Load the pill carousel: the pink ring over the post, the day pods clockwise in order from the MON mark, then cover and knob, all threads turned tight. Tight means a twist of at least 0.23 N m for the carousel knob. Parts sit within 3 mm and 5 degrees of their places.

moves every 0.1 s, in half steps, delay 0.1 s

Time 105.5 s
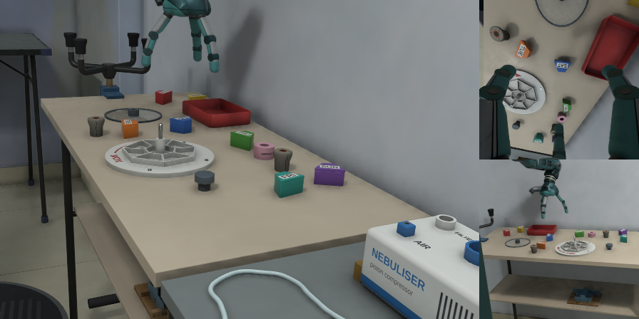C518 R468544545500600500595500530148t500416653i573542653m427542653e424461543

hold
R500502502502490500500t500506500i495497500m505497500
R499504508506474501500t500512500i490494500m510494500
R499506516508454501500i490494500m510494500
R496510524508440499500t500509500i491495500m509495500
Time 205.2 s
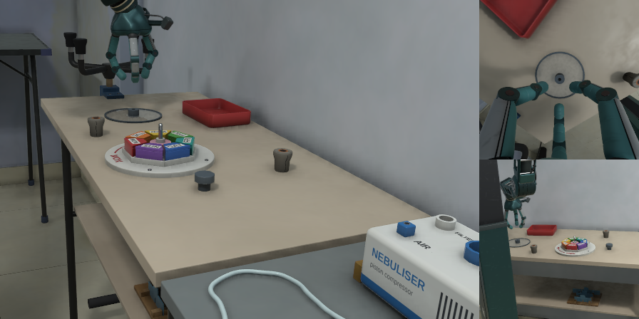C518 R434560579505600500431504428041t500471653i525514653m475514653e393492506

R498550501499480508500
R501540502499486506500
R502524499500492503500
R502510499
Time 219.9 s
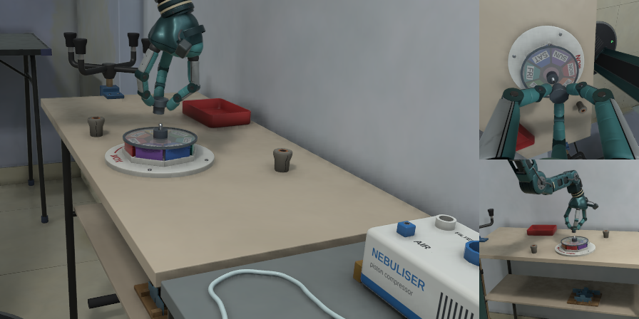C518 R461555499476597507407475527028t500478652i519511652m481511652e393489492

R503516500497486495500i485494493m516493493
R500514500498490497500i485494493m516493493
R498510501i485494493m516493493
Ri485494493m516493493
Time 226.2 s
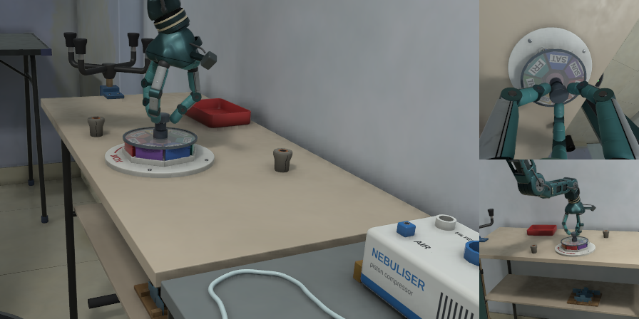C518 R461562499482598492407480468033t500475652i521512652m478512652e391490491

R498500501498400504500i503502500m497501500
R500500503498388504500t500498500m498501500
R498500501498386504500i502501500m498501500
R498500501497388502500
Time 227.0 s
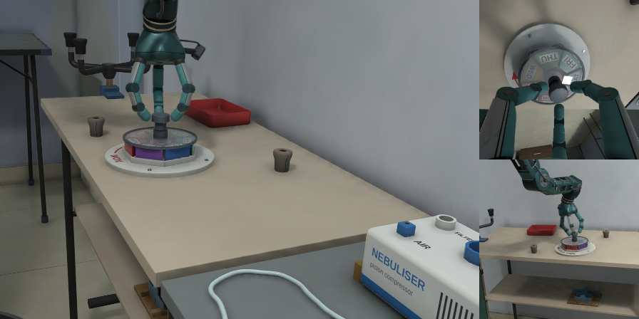C518 R461562499508597475529474408043t500470652i526515652m474515652e398486491

R499500498500388500500
R499500496500388500500
R500500497500388500500
R500500497498386501500
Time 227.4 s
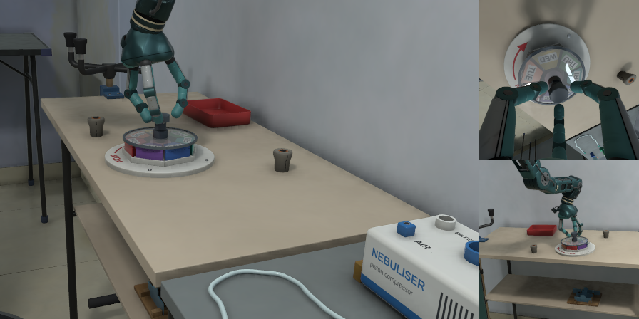C518 R461562499524597490588474460043t500470652i526515652m474515652e399486491

R502500499498386501500
R502500499500388500500
R502500499500388500500
R500500497500386500500
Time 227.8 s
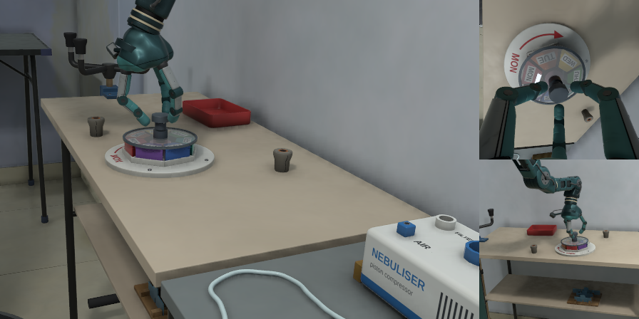C518 R461562499522597513583474549043t500470652i526515652m474515652e399485492

R502500499500386500500
R503500500500388500500
R503500500499388498500
R503500500499388498500
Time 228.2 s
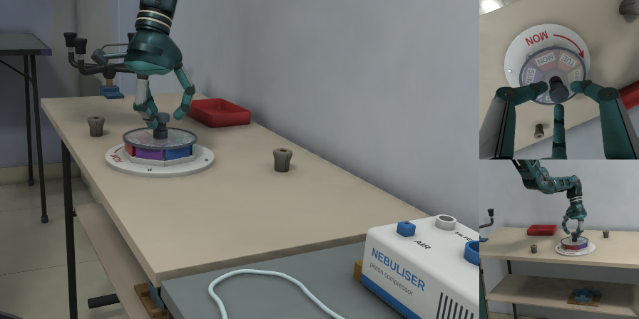C518 R461562499507596525528474592043t500470652i526515652m474515652e399486492

R503500500500386500500
R501500502500388500500
R501500502500388500500
R502500503500388500500
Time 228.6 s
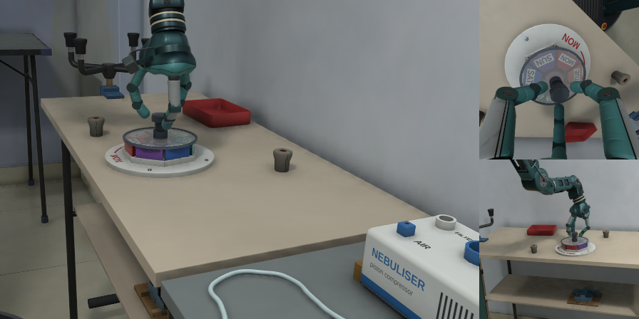C518 R461562499484596521441474576043t500470652i526515652m474515652e397487492

R502500503499390498500t500501500i498499500m501499500
R501500502499406498500t500506500i494496500m506497500
R500500500500428500500t500503500i499499500m501499500
R499500498502460499500t500505499i493496498m507496498
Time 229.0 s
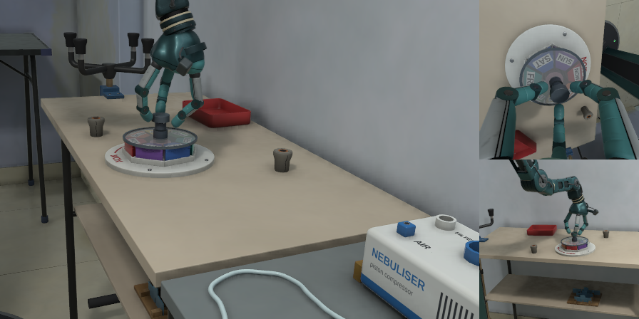C518 R462562499475597505406474522040t500471652i524514652m475514652e396487492

R499500498502486499500t500502500i497499500m502499500
Rt500503501i497498501m503498501
Rt500502501i502501501m498501501
Rt500504500
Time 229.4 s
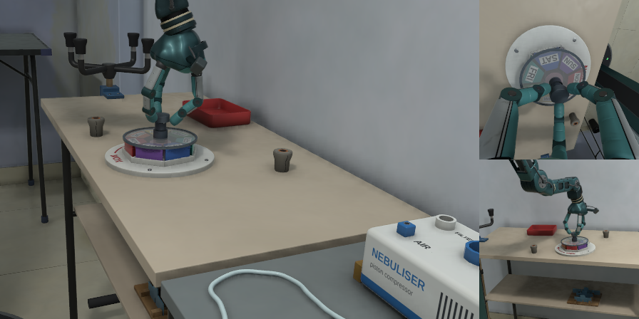C518 R462562499475597501403475504032t500476652i521512652m479512652e395488492

R500502500500502500500t500503499i494497498m505497498
R499502498500524500500t500508496i486492494m513492494
R496500498498550501500t500513494i480488490m520489491
R496500498501578502500t500513494m519489490
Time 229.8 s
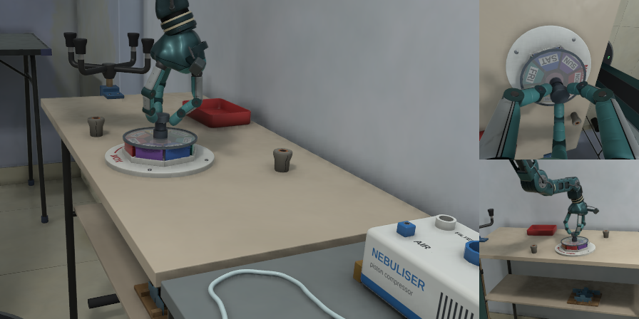C518 R462562499475597503404475511030t500478652i520512652m479512652e395488492

R496500498501600502500
R496500498500612500500
R494500499498614501500
R496500501498614501500
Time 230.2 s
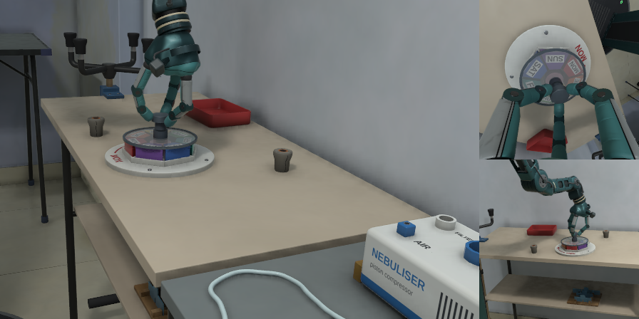C518 R461562499482597519433474570028t500479651i519511652m480511652e396487492

R496500501500614500500
R497500502500612500500
R497500502501612502500
R498500504501612502500
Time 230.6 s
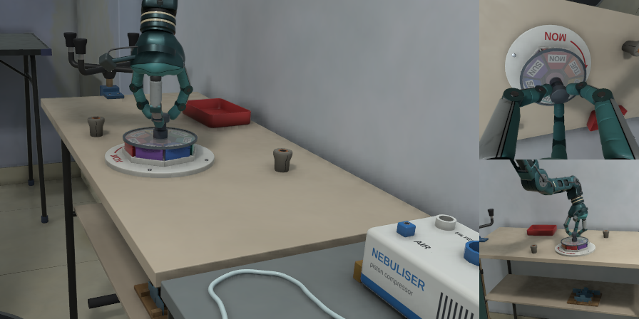C518 R461562499506597525518474595028t500479651i519511652m480511652e398486493

R498500504501614502500
R501500504500614500500
R501500504500614500500
R503500505503612500500
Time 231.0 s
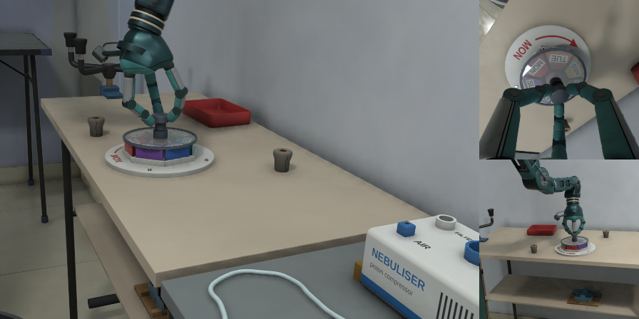C518 R460562499523597512583474549028t500479651i519511652m480511652e399485493

R505500504503614500500i482488490m517489491
R505500504502614499500i482488490m517488491
R505500504502614499500i482488490m517488491
R506500501502614499500i482488490m517488491
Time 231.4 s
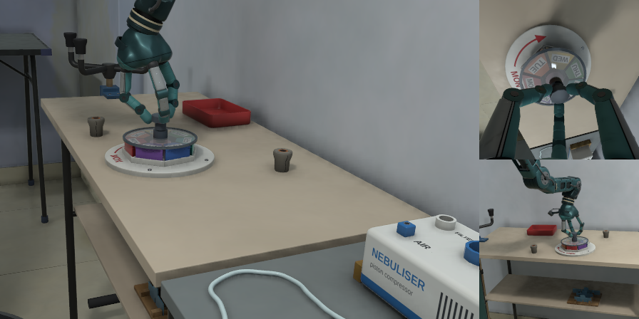C518 R460562499524597491592474471028t500479651i519511652m480511652e399485492

R507500500502614499500i482488490m517488491
R507500500500614497500i482488490m517488491
R506500498500614497500i483488490m517488491
R506500498500614497500i483488490m517488491
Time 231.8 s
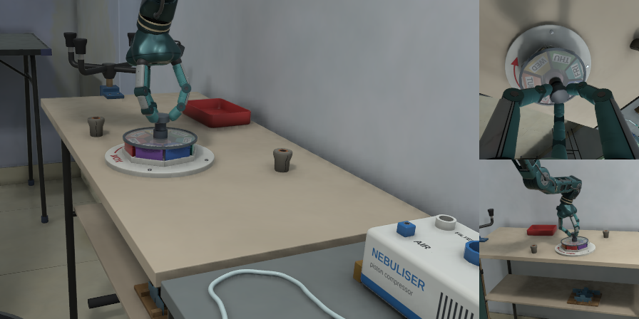C518 R461562500512597477548474416028t500478651i519511652m480511652e399486492

R507500495502614499500i483488490m517488491
R504500495500614497500i483488490m517488490
R504500495499614498500i483488490m517488490
R503500493499614498500i483488490m517488490
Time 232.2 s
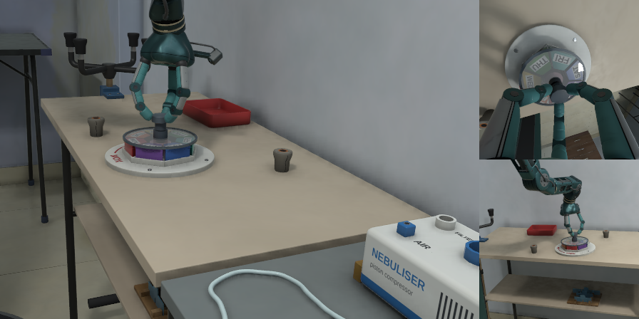C518 R461563500489597476460474412028t500478651i519511652m480511652e397487491

R503500493499612498500i483487491m517488491
R501500494499594498500i483487491m517487491
R499500496499572498500i483487490m517487490
R500500497499542498500i483487490m517487490
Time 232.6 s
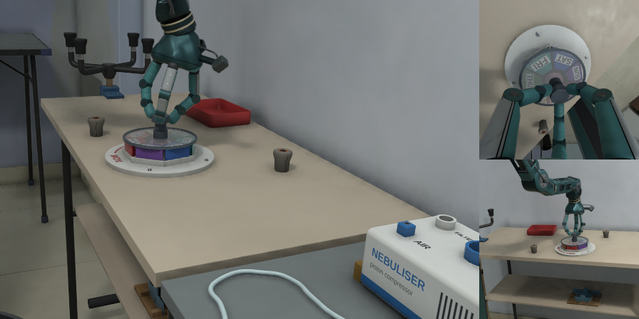C518 R462563499476596489413474458028t500478651i519511652m480511652e396487491

R499500498i483487490m517487490
Ri483487490m517487490
Ri483487490m517487490
Rt500510496i486489493m514489493
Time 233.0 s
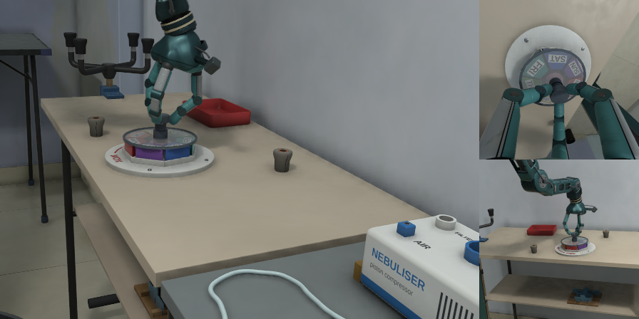C518 R462563499475597494407474475028t500479651i519511652m480511652e396487491

Rt500504499i495496498m505496498
R499498498t500499500i501500500m499500500
Rt500499500
R499498498500498500500t500498500i501501500m499501500
R498498501500476500500t500498500i502501500m498501500
R498498501500450500500t500495500i505503500m496502500
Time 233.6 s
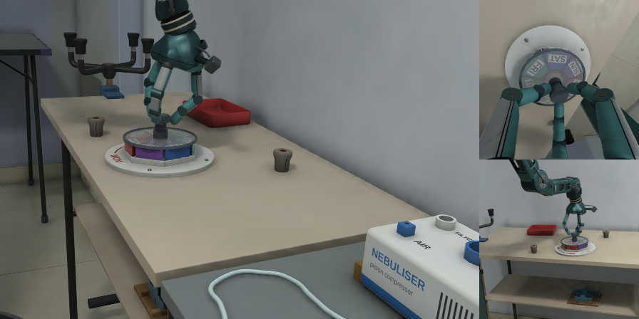C518 R462562499475597493408474472033t500476652i521512653m478513652e395488491

R497498502500422500500t500494500m496502500
R498500504500400500500t500494500
R498500504500390500500t500498500i502501500
R498500501500386500500
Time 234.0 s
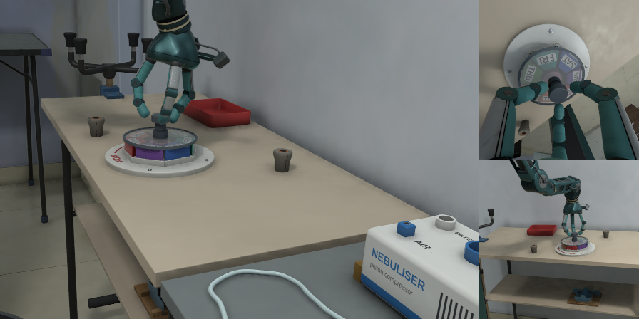C518 R461562499484596479442474423043t500469652i525515653m474515653e396487491

R500500500500386500500
R499500498500388500500
R497500500501388502500
R497500500501386502500
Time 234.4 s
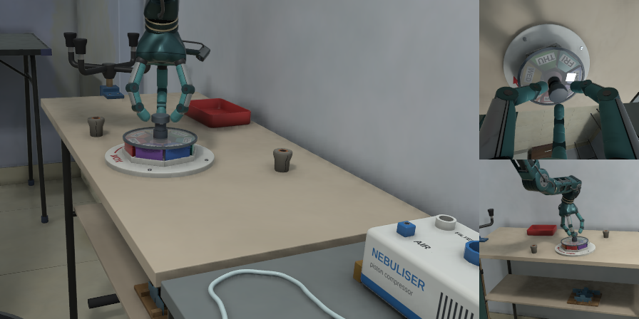C518 R461562499505596474519474405044t500470652i526515653m474515653e397487491

R498500497500386500500
R498500497500388500500
R499500498500388500500
R500500497500388500500
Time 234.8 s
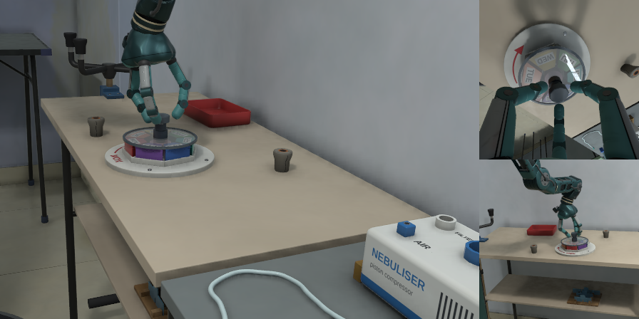C518 R461562499523596487583474452044t500470652i526515653m474515653e399486491

R500500497498386501500
R500500497498386501500
R502500499500388500500
R502500499500388500500
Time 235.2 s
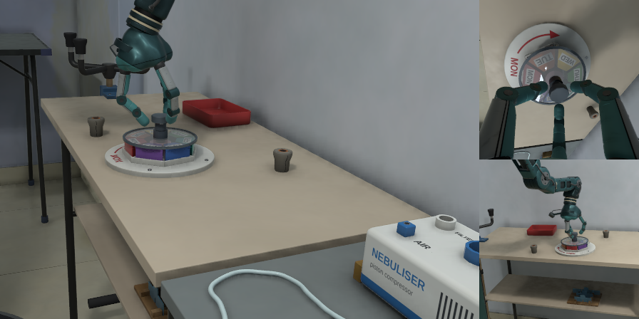C518 R461562499525597508591474531044t500470652i526515653m474515653e399485492

R502500499500388500500
R503502498500386500500
R503502498500386500500
R502500499498388501500
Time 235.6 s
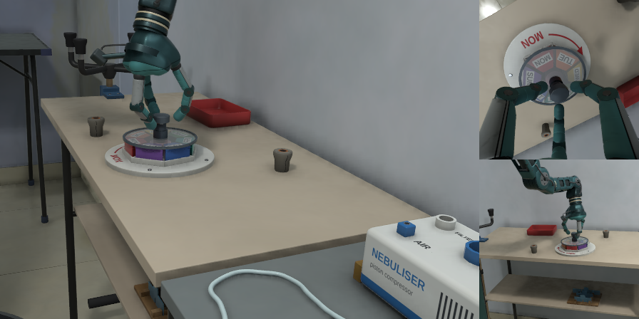C518 R461563499508596526528473592044t500470652i526515653m474515653e399486492

R503500500499388498500
R502500503499386498500
R501500502500386500500
R502500503500388500500
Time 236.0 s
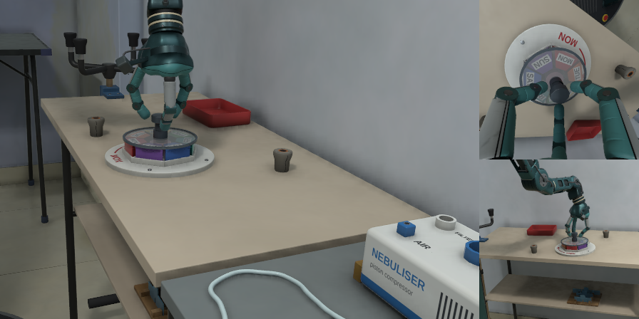C518 R461563499489597523458474587044t500470652i526515653m474515653e397486492

R502500503500388500500
R501500502500390500500t500501501i498499500m502499500
R501500502500406497500t500507501i493496500m507496500
R500500500500428497500t500511500i490494500m510494500
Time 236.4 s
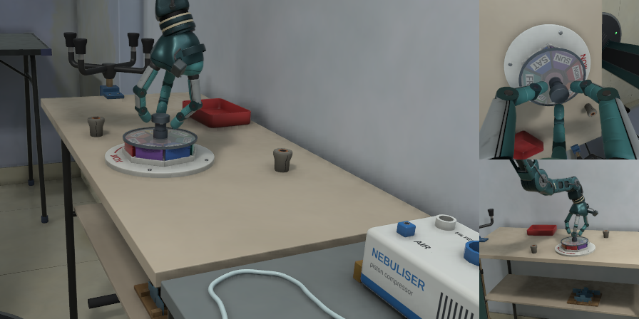C518 R462563499475596508408474529042t500470653i525515653m475515653e396487492

R500500500500460500500t500506498i492495497m508496497
R499500498500486500500t500514493i481489490m519489490
Rt500522488i472484481m528484481
Rt500523488i471483481m528484481
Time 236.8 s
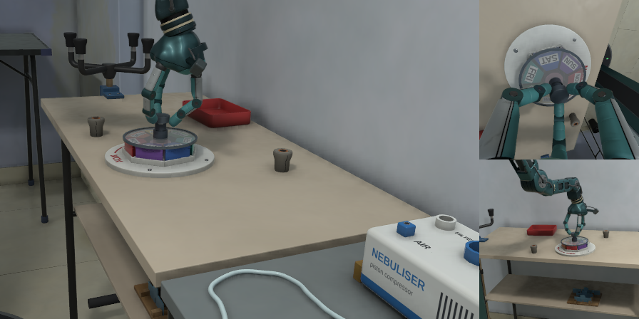C518 R461563499474597501403474504028t500478651i519511652m481511652e395488492

Rm528484481
R502498499500504500500t500522489i471483481m529483481
R500498497500524500500i470483480m529483480
R500498497500550500500t500524487i469482478m531482478
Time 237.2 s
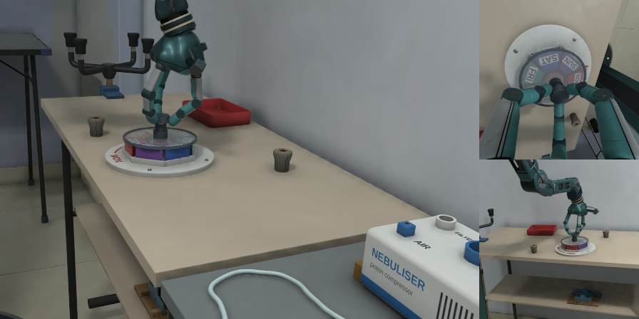C518 R462563499475597502404474508027t500478651i519511652m481511651e395488492

R499498496501578502500
R498498497501600502500
R497498495498610501500
R496498498498614501500
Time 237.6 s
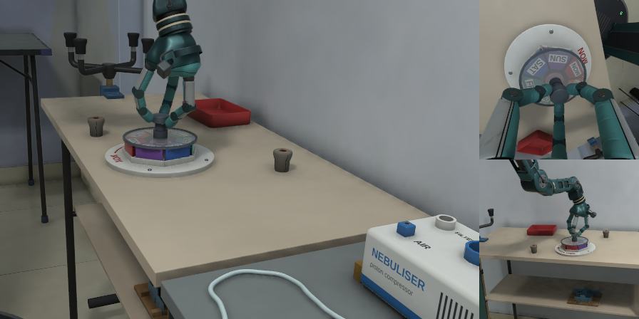C518 R461563499482597519433474570027t500478651i519511652m481511651e396487492

R496498498500614500500
R496498498500614500500
R496498501501612502500
R496498501501612502500
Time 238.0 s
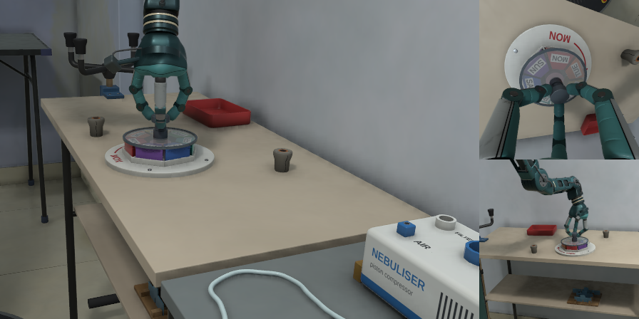C518 R461563499500597526498474597027t500478651i519511652m481511651e397487493

R497498502500612500500
R497498502500614500500
R498498504502612499500
R500498503502612499500
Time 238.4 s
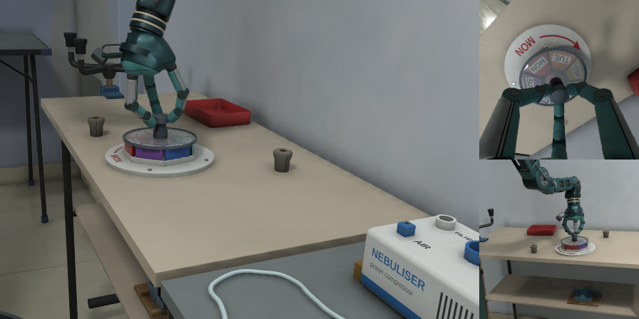C518 R461563499521597515578474557027t500478651i519511652m481511651e399485493

R501498504503612500500
R502498503501614502500
R502498503500614500500
R504498502499612498500
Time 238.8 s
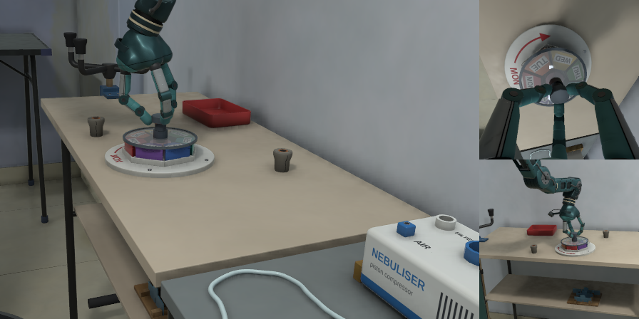C518 R461563499525597497596475490027t500478651i519511652m481511651e400485492

R504498502500612497500
R506498501500614497500
R506498501500614497500
R507498500500614497500
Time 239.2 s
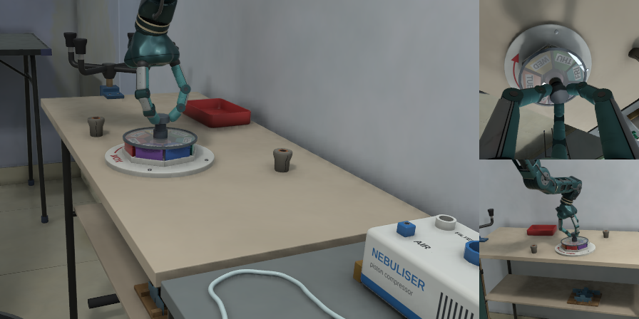C518 R461563500512597477548474416027t500478651i519511652m481511651e399486491

R506498498499614498500
R506498498499612498500
R505500497499612498500
R505498497499614498500
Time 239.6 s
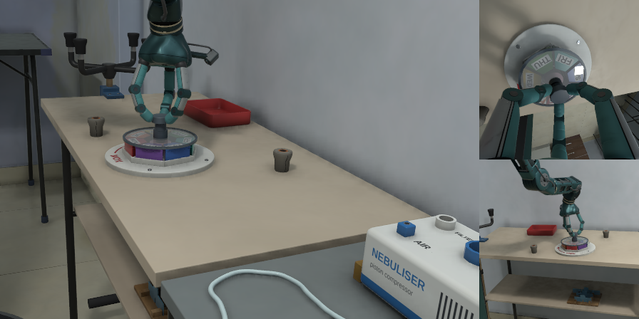C518 R461563500491597476469474409027t500478651i519511652m481511651e397487491

R504498495499614498500
R504500495499610498500
R504498495499594498500
R502498496499572498500t500523488i468482477
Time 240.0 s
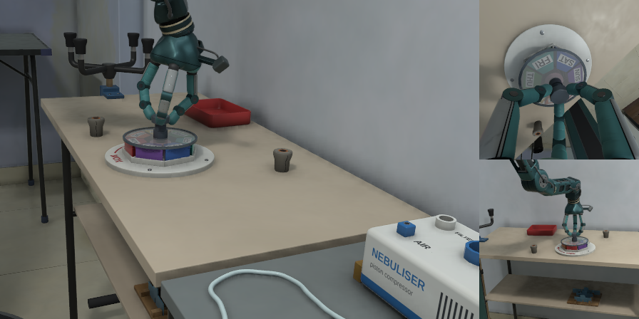C518 R461563499477597489413474458027t500478651i519511652m481511651e396487491

R500498497498540501500
R500498497498514501500
hold
hold
